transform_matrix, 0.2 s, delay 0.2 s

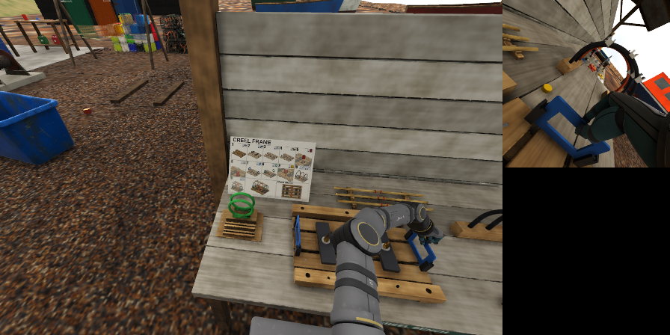R 506 -420 106, -2 -15 -99, -3 -99 15, 0, tips 13 33 104, 14 45 105, 6 37 53. Base. Camera 24 169 816, 75 10 -65, 13 -99 0
matrix: 0.999 -0.028 -0.025 0.506 -0.031 -0.989 -0.148 -0.420 -0.020 0.149 -0.989 0.106; gripper: 0.000; thumb: 0.013 0.033 0.104; index: 0.014 0.045 0.105; middle: 0.006 0.037 0.053
base: 0.000 0.000 0.000

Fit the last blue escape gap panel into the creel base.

matrix: 0.999 -0.027 -0.025 0.506 -0.031 -0.989 -0.148 -0.420 -0.020 0.149 -0.989 0.105; thumb: 0.015 0.044 0.101; index: 0.016 0.035 0.101
